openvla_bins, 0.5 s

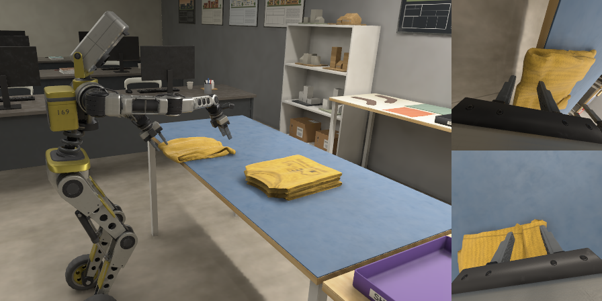R 5 -79 1935, 37 78 50, 48 30 -83, 53. L -334 -24 1960, 51 75 41, 76 -62 20, 44. Base. Camera 646, 3 -95 -32

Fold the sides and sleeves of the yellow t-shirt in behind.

128 128 128 128 128 128 123 114 101 116 130 131 129 103 128 128 128
